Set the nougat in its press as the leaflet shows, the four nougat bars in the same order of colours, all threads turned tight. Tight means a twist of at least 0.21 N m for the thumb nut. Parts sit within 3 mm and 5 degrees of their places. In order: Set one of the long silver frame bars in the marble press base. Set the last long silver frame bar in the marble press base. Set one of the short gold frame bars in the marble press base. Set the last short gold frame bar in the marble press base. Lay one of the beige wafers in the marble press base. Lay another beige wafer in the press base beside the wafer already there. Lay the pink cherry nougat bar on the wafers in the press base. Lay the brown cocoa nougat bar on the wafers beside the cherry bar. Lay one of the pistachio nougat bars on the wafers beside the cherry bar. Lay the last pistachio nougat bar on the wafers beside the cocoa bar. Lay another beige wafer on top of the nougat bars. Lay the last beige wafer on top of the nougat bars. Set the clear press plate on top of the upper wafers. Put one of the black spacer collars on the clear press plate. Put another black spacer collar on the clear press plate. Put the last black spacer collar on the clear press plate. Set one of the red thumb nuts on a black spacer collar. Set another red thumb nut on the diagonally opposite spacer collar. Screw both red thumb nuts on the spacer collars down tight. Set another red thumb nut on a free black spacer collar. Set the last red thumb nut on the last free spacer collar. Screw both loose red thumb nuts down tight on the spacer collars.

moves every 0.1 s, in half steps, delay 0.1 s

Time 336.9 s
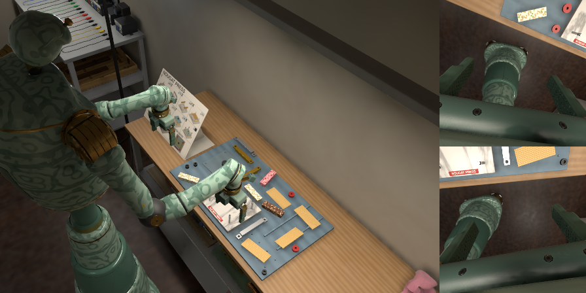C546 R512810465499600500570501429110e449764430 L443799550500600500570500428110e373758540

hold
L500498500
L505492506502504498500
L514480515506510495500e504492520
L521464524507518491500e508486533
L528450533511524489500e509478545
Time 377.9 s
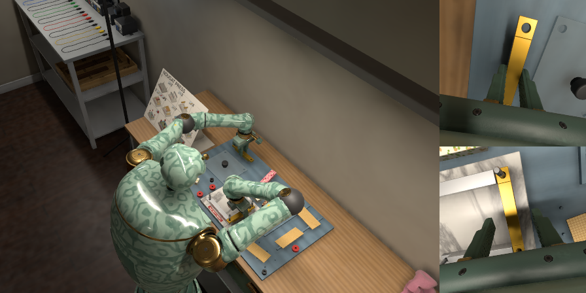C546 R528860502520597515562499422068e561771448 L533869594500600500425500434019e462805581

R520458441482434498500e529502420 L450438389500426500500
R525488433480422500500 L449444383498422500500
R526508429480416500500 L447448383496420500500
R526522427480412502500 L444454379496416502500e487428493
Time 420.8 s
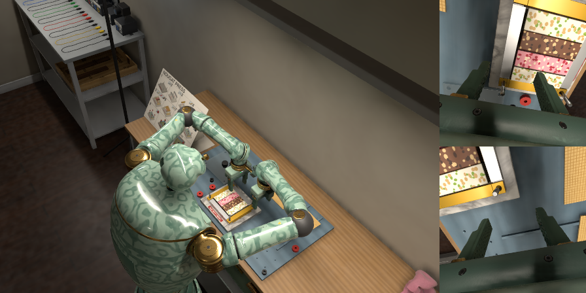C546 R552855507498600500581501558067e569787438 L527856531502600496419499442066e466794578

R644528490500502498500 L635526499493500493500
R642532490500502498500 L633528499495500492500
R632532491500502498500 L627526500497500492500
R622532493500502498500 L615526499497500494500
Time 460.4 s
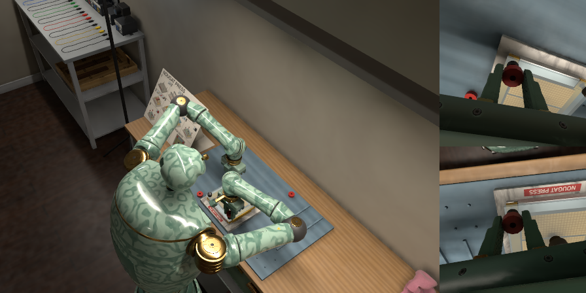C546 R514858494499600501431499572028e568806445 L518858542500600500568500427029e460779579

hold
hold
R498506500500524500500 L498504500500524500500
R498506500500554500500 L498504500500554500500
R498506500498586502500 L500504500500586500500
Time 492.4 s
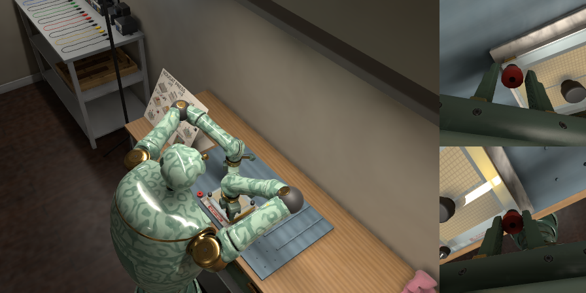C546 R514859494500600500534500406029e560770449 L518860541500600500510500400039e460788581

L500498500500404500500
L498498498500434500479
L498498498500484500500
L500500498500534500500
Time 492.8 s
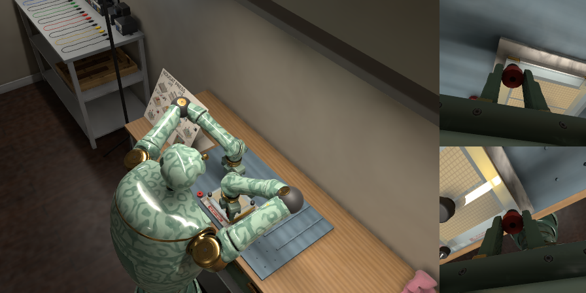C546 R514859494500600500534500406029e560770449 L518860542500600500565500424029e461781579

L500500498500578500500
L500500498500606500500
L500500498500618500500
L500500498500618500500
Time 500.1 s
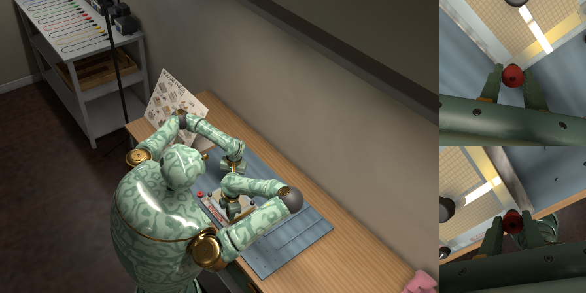C546 R514859494500600500534500406029e560770449 L518860542500600500406500535029e459803583

L500500498500564498500
L500500500500534498500
hold
hold
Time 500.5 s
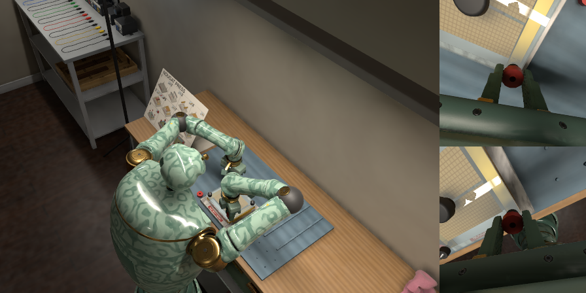C546 R514859494500600500534500406029e560770449 L518860542500600500426500568028e458806583

R500494500500500500515 L500500500502502500516
hold
hold
L498498498500502500500
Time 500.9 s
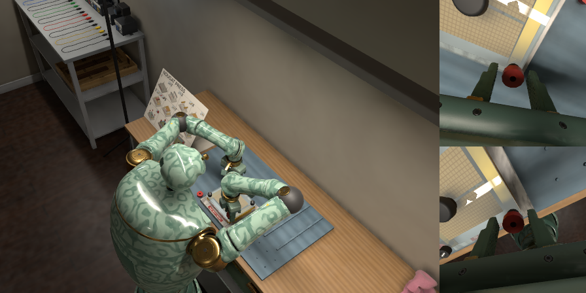C546 R514859494500600500534500406044e559769449 L518860542500600500427500568044e459806583

hold
hold
R500498498 L500496500
R500480498 L500480500
R500460498500500500504 L500462498500500500504
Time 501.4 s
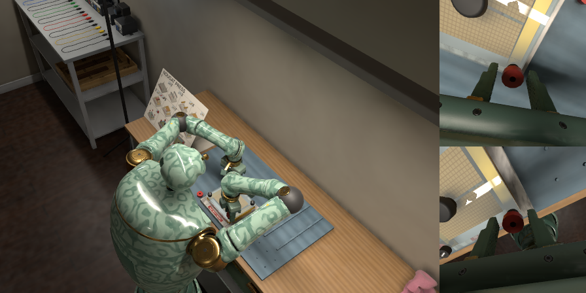C546 R514859494500600500534500406044e560769448 L518859542500600500427500569044e459806583

R502446500500496500500 L496446496500496500500
R507444505500488500500 L490442497500490500500
R526460515502466498500 L475462495502470502500
R543482525502440498500 L457490491502446504500
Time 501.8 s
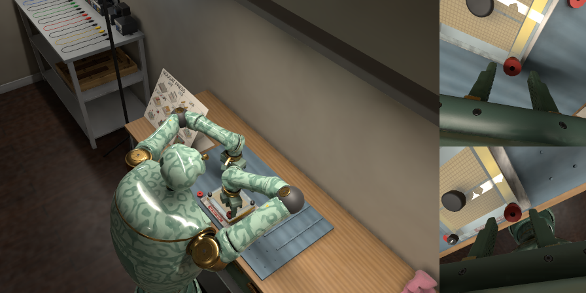C546 R515849494500600500537500407048e559764444 L517850541500600500425500566048e458799583

R558498532500422498500e533554488 L444512488504426504500e475478511
R564504535500412496500e531562491 L436522487506416503500e473482511
R568508537501408494500e527562493 L430530486506412503500
R568510537501408494500 L430534486506412503500
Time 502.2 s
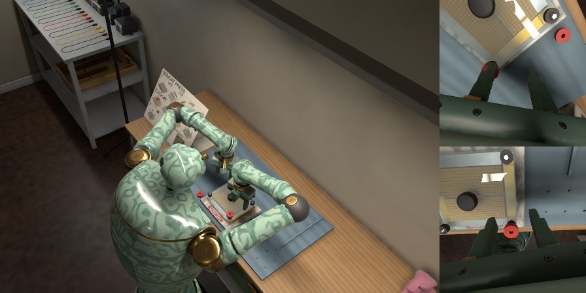C546 R526847501500600501579500438048e564773441 L507851539497600503403497523048e454793585

R569512539501408494500 L430538486508412501500
R567514539499408492500 L432542485510412501500
R567514539499408492500 L432544485510414501500
R567514539499406492500 L438542487510420501500
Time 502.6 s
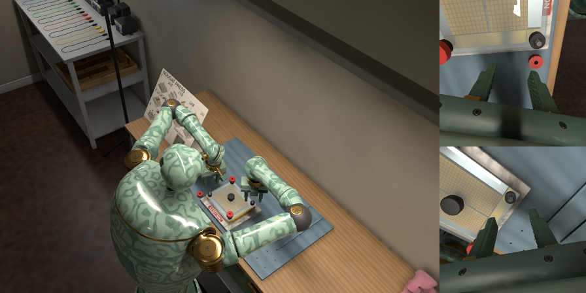C546 R541849509503600503600497500048e568785441 L492859536493600507408497460048e449790586

R569518539499406492500 L453536491508440501500
R569518539499408490500 L469526493504462500500
R567518539497408490500 L483514496502480500500
R565518541497408490500
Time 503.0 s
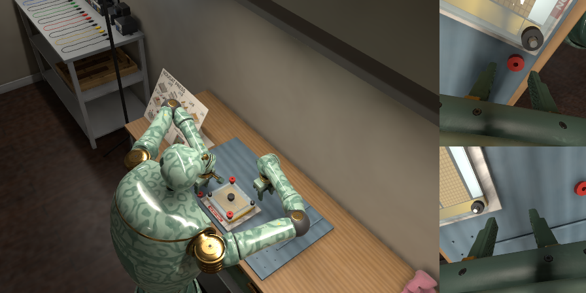C546 R556853517505600504577493563048e569796444 L482867534490599509435500424048e449791587

R567520541497408490500
R569522541497406490500
R567522539497406488500
R567524541495408489500
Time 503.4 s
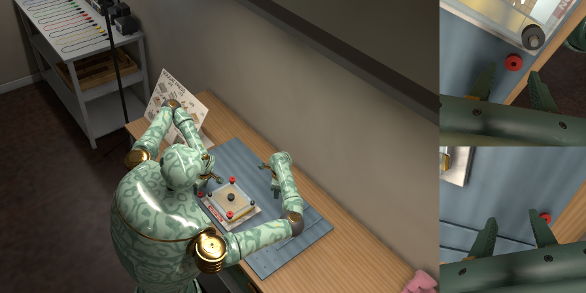C546 R570858525507600506521493598048e566806450 L481867534490599509437500422048e449791587

R565524539495410489500
R560526538495416489500
R545526529497436490500
R530520521499458492500
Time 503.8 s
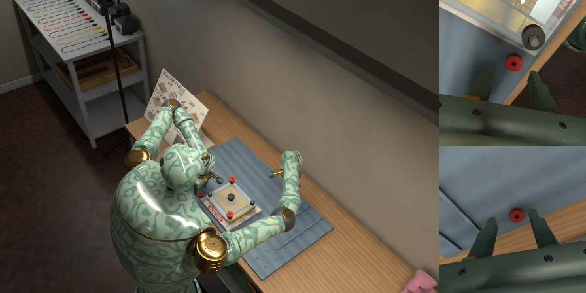C546 R584864533509599507457498590048e560812459 L481867534490599509437500422048e449791587

R515510510502478496500
hold
R500498502502500498500
R498498502
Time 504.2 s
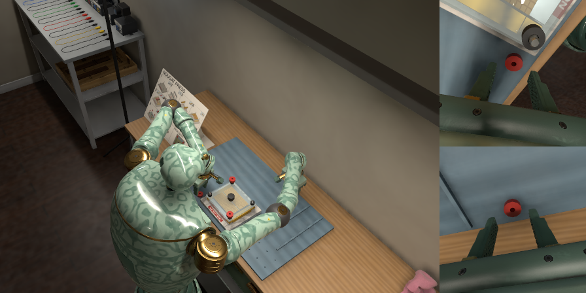C546 R588867535510599508440499580048e557813463 L481867534490599509437500422048e449791587

R498500502 L500504500
R498510500 L500522498
R500524500 L500540498
R500536500 L498542498
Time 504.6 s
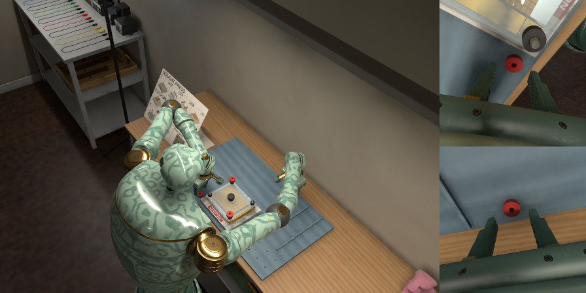C546 R588867536511599508440500580048e557813463 L481869534490599509437500422048e449792587

R498540502 L498532498500500500470
R498532500 L500516498
R500520498
R500510498
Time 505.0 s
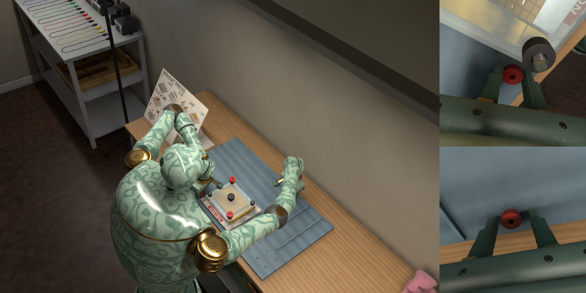C546 R587875536510599508440500580048e555817464 L481876534489599509437500422029e451797586

R500504500
hold
R500498500500500500470
hold
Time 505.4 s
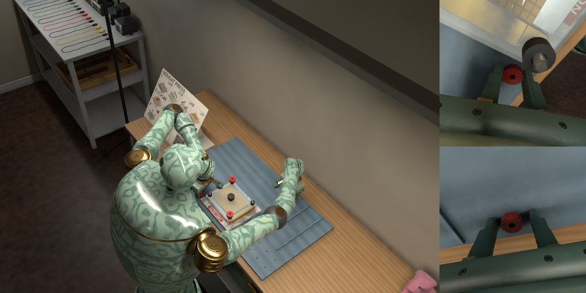C546 R588877536511599508440500580048e555817464 L481876534489599509437500422028e451797586

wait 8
R498502500
hold
hold
R498484498500498500500 L500484498500498500500
R489462495500496500500 L500458498500494498500
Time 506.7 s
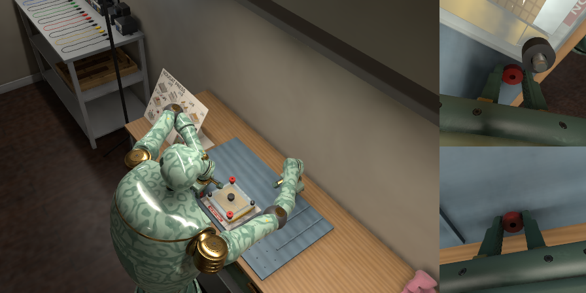C546 R588877536511599508441500580029e555817464 L481876534489599509437500422028e451797586

R462436482500490500500 L505420493500472496500
R428426466500482500500e547480436 L511398487498446496500
R404430452500476500500e547474430 L516412482498426496500
R391442446498474502500e536476440 L520440480498412496500
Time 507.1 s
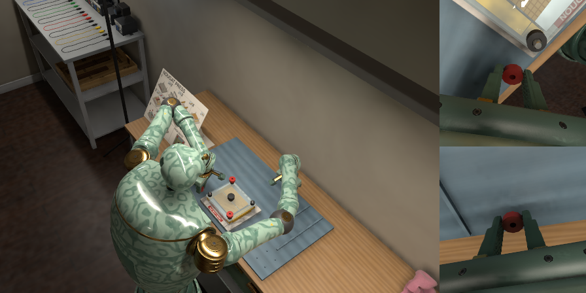C546 R582867534511599509436500577029e561815456 L482864533490599507449501414028e448785586

R383450444496472504500 L520466480498406496500
R381460443496470502500 L520480480498406496500
R383474444498470502500 L522490479496406498500
R392488448498472502500 L522498477496404500500e509482491
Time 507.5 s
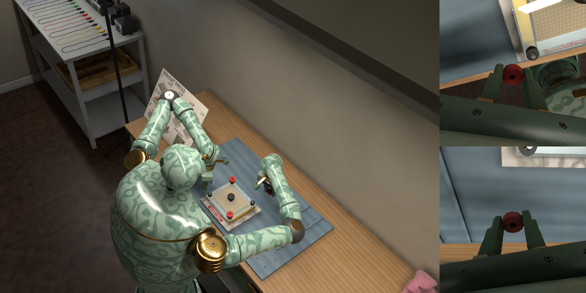C546 R557854521509599512421500561029e568810445 L487853528491600499518500402028e449775583

R426506464498482502500 L520506478494408505500
R460516480498490502500 L520508482494414505500
R483516494 L517510486496434504500
R494506499 L509508491498458502500
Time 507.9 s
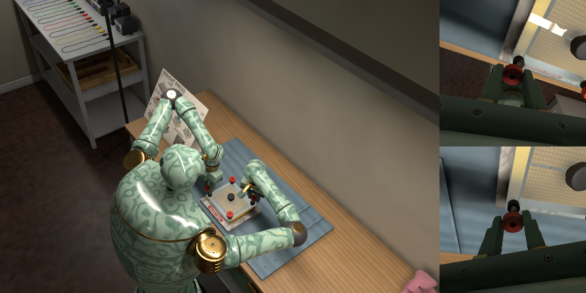C546 R541855513507599512413500549029e569809442 L491853524492599490575499434028e452771580

L504504496500480500500
L500502498500494500500
hold
hold
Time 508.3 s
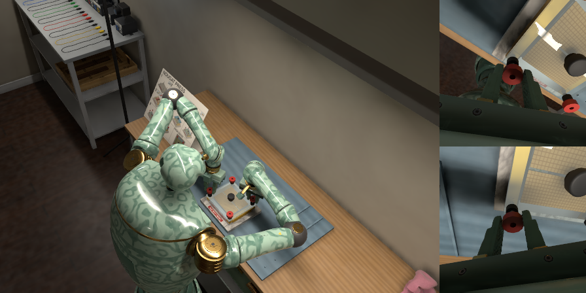C546 R540855513506599512413499549029e569810442 L493855523494599488587500451028e453770579

R498504498 L498504500
R498508498 L498508500
R498510498 L498512498
R500510498 L500512498
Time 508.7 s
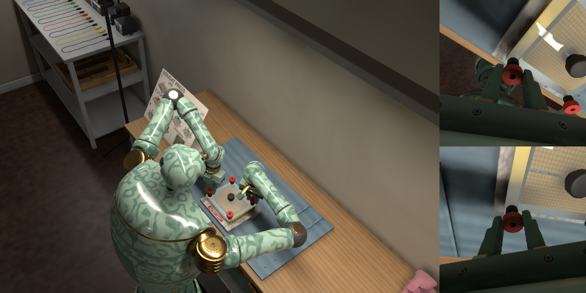C546 R540856513506599512413499549029e569811442 L493856523493599488587500450028e453771579

hold
R498504500
hold
hold
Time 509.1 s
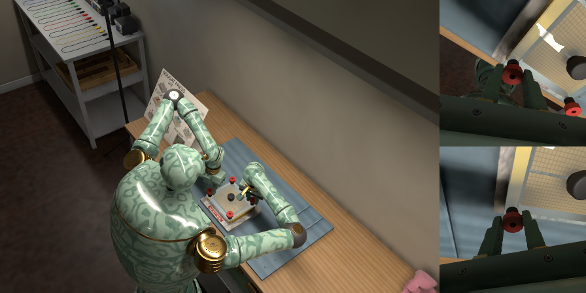C546 R540857513506599512413500549029e569811442 L493856523493599488587500450028e454772579

R498504500500500500510 L500506498500500500510
hold
hold
hold
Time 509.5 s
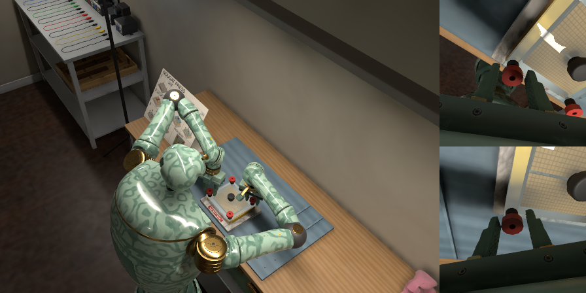C546 R540858513506599512413499549039e569812442 L493857523493599488587500450038e454772579

R500498498498500500500 L498500498502500500500
R500500500494500503500 L498502500504500498500
R500502500490500505500 L500506500510500495500
R498504500487500507500 L500508500513500493500
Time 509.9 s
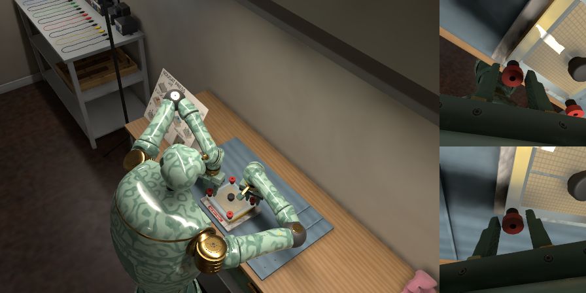C546 R540858513506599510413500549039e568811442 L493858523494599489587500450038e454772579

R500504498487500507500 L500508498515500490500
R500504498489500507500 L498508498511500493500
R500502500492514505479 L500504500508512495479
R498500500498536502500 L500502500504536498500
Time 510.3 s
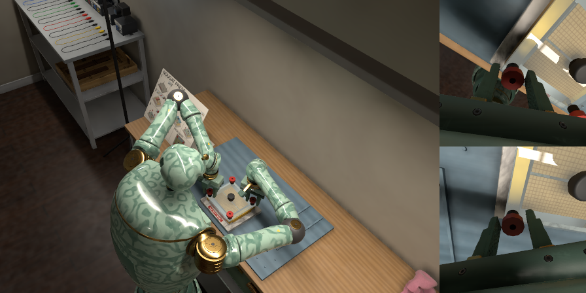C546 R540859512500600500413499550039e567810445 L493860523499600499586500450038e458769576

R498498500500568500500 L498500500500568500500
R498498500500598500500 L500500498500598500500
R498498500500614500500 L500500498500616500500
R498498500500620500500 L500500498500622500500
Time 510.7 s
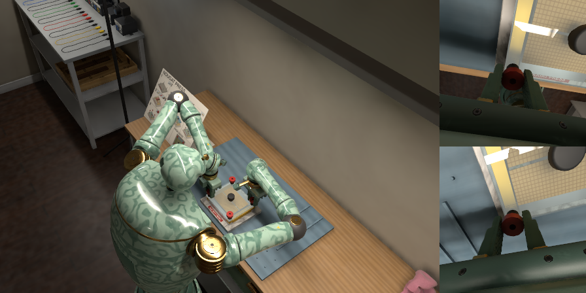C546 R540859513499600500453500588029e568805446 L493860523500600500547500412029e458772578

R498498500500622500500 L500500498500622500500e498540516
R498498500500622500500 L500500498500622500500
R498498500500622500500 L500500498500622500500
R500498500500624500500 L500500498500624500500
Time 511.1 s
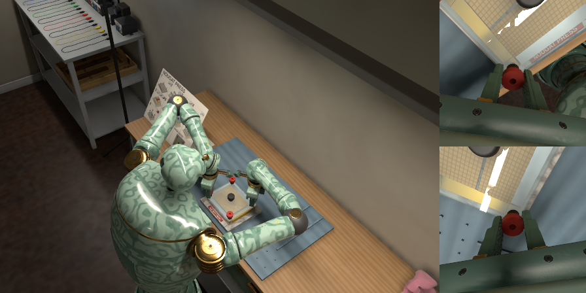C546 R540859512499600500528500596029e568797446 L493860523500600500472500404029e457780581

R500498500500622500500 L500500498500624500500
R500498500500622500500 L500500498502622500500
R500498500500622500500 L500500498502622500500e499542508
R500498500500622500500 L500498498500624500500
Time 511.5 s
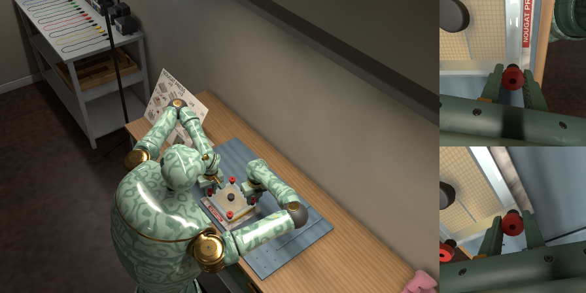C546 R540859512499600500596501528029e567788447 L493860523500600500404500472029e456787583

R500498500500622498500 L500498498500624500500
R500498500500622498500 L498498498500622500500
R500498500500610500500 L498498498500610500500
R500498500500586500500 L498498498500586500500
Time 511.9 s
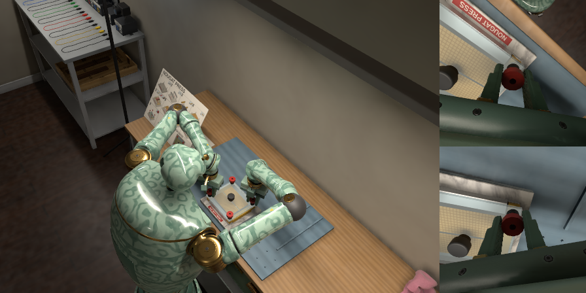C546 R540859512499600500583500444029e564780449 L493860523500600500417500556029e455796584

R502498500500542498510 L498498498500542500510
R502498500500488498500 L498498498500488500500
R500498500500438500500 L498498498500438500500
R498500498500402500500 L500500498500402500500
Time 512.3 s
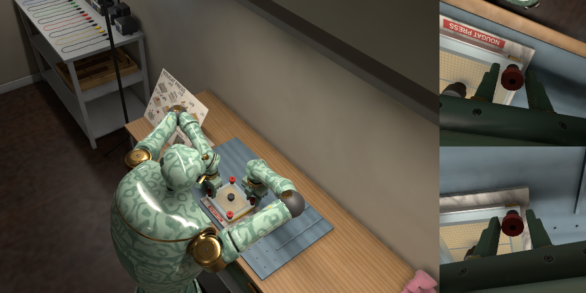C546 R540859513500600500573500431039e562776450 L493860523500600500427500569039e455798585

R498500498500384500500 L500500500500384500500
R500500500500380500500 L500498500500380500500
R500500500500378500500 L500498500500378500500e503470494
R498500500500376500500 L500500500500378500500
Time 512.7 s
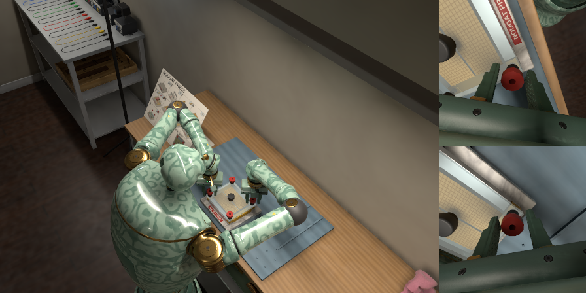C546 R540859513500600500600500496039e565784448 L493860523500600500400500504039e456791584

R498498500500376500500 L498500498498378500500
R498500498500378500500 L498498498498378500500
R500500500500378500500 L500498498500376500500
R500500500500378498500 L500498500500378500500
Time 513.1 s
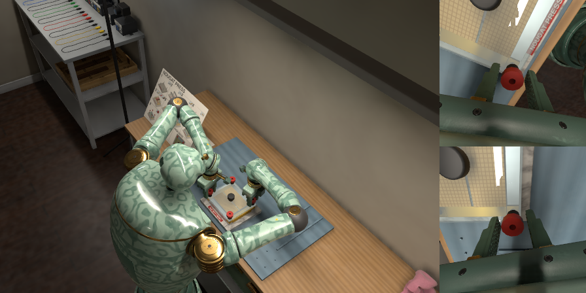C546 R540859513499600500557501582039e567793446 L493860523500600500443500418039e457784582

R500498500500378498500 L500498500500378500500
R498498498500378500500 L498498500500378500500
R500500498500378500500 L498500498500378500500
R500500500500378500500e500546498 L500500498500378500500e503472488
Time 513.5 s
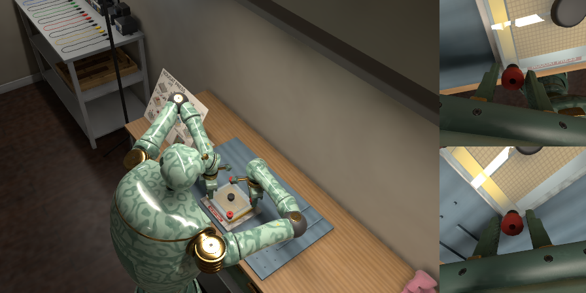C546 R540859513499600500471500596039e568801446 L493860523500600500528501404039e458776579

R498500500500392500500 L500498498500392500500
R498500500500416500500 L500498500500416498500
R498498500500460500479 L498498500500460498479
R498500498500512500500 L498500498500512500500
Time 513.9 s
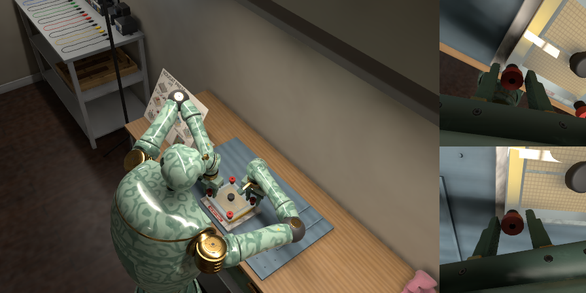C546 R540859513499600500416500555039e567809446 L493860523500600500583500445039e459770576

R500500500500562500500 L500500500500562500500
R500500500500598500500 L500500500500598500500
R500500500502616500500 L500500500500616502500
R500500500500622500500 L500500500500622502500
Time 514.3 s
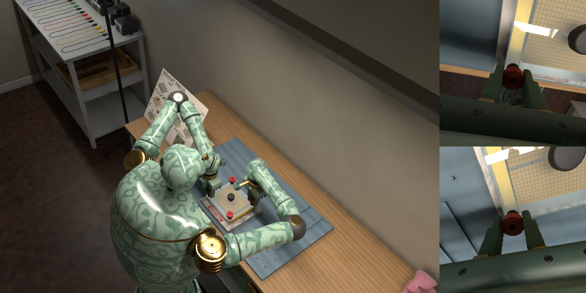C546 R540859512499600500453500588028e568805446 L493860523500600500547500412027e458773578

R500498500500622500500 L500500498500624500500
R500498500500624500500 L500500498500624500500
R500498500500622500500 L500500498500622500500
R500498500500622500500 L500500498500622500500e497544512
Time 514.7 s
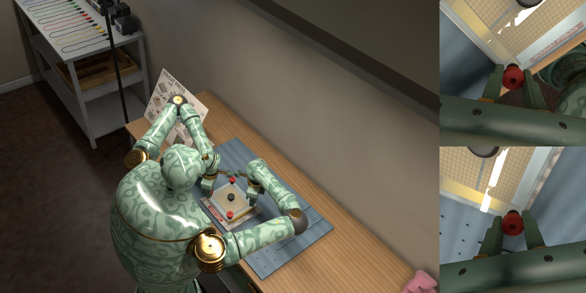C546 R540859512499600500539500592028e568797446 L493860523500600500461500408027e457780581

R500498500500622500500 L500500498500622500500
R500498500500622500500 L500500498500622500500
R500498500500622500500 L500500498500624500500
R500498500500622500500 L500500498500624500500
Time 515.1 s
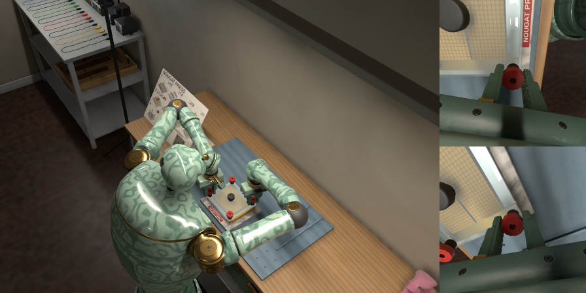C546 R540859512499600500596501528028e567788447 L493860523500600500404500472027e456788583

R500498500500622500500 L500500498500622500500
R500498500500622500500 L500500498500622500500
R500498500500608500500 L498498498502610500500
R500498500500584500500 L498498498502586500500
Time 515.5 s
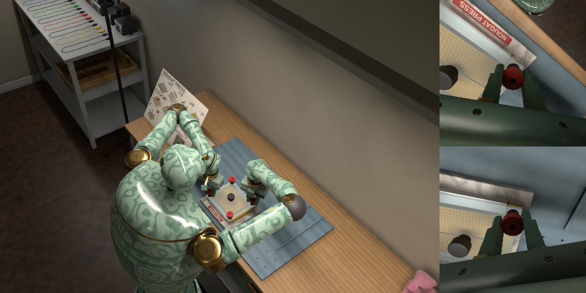C546 R540859512499600500588500452028e564780449 L493860523500600500412500548027e455795585

R502498500500556500500 L498498498500556500500
L498498498500524500500
R502498500500506498500
hold
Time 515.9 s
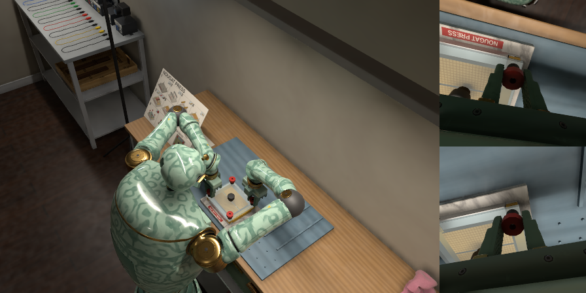C546 R540859513499600500560500420028e562775450 L493860523500600500440500580027e455799585

hold
hold
R502498500500474500511 L498498498500476502512
R500498500500444500500 L498498498500446502500
R498498500500412498500 L498498498500414500500e500480498
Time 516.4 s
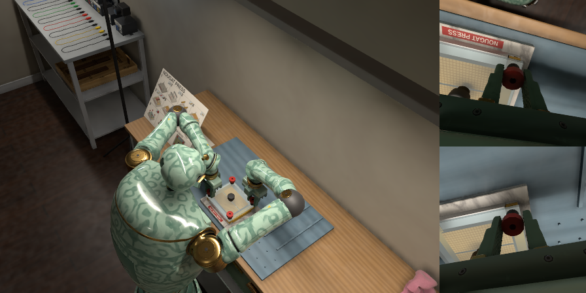C546 R540859513499600500564500423040e562776449 L493860523500600500436500577035e455798585

R498500500500392498500 L500500500500392500500
R498500500500380500500 L500500500500380500500
R500500500500378500500 L500498498500378500500
R500500500500378500500 L500498498500378500500
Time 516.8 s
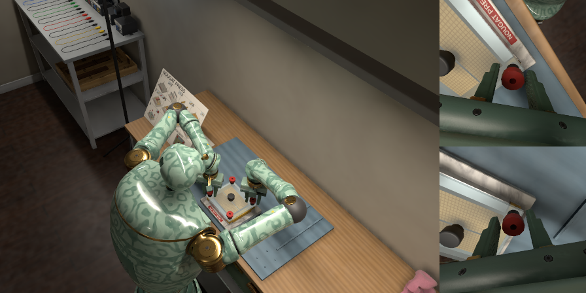C546 R540859513500600500599500486039e565783448 L493860523500600500401500515039e456793584

R498500498500378500500 L498498500500378500500
R498500498500378500500 L498498500500378500500
R498498500500378498500 L498498500500378500500
R498498500500378498500 L500498500500378500500
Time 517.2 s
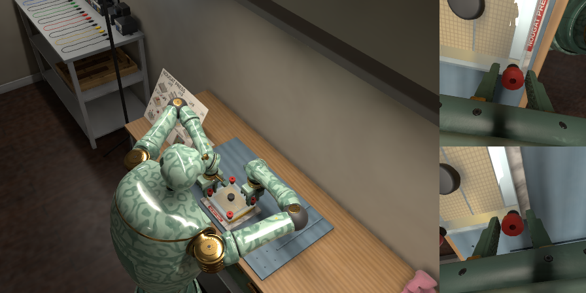C546 R540859513499600500574501568039e567792446 L493860523500600500426500433039e456785582

R498500498500378500500 L500498500498378500500e503470490
R500500498500378500500 L500500500498378500500
R500500500500378500500 L498500498500378500500
R498500500500378498500 L498498498500378500500
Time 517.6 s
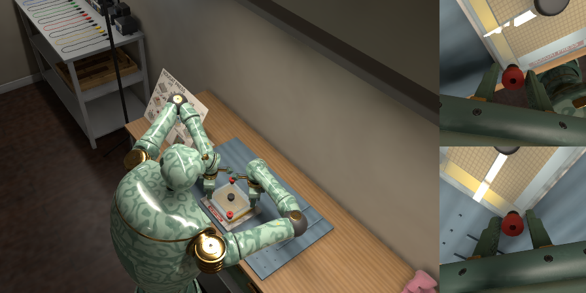C546 R540859513499600500494500600039e568800446 L493860523500600499506500400039e457777580

R498500498500382498500 L498498498500382500500
R498498500500404500500e496536498 L500498500500402500500e500476486
R500498500500434500479 L500498500500432500479
R500500500500486500500 L500500500500486500500
